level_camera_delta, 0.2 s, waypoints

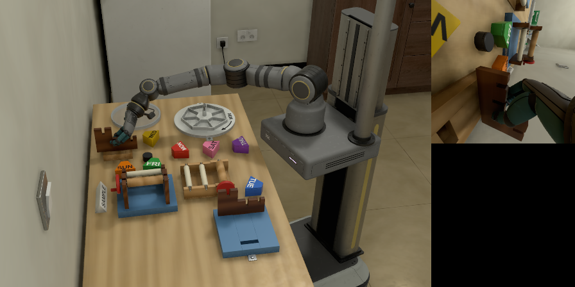R -349 1044 1546, -76 64 -12, 16 0 -99, 10, tips 13 26 105, 20 48 106, 6 49 106. Base. Camera 1887, 0 56 83, 100 0 0

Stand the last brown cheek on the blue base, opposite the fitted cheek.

R500500500500500500490t501507499i499501499m500497499 B500500500
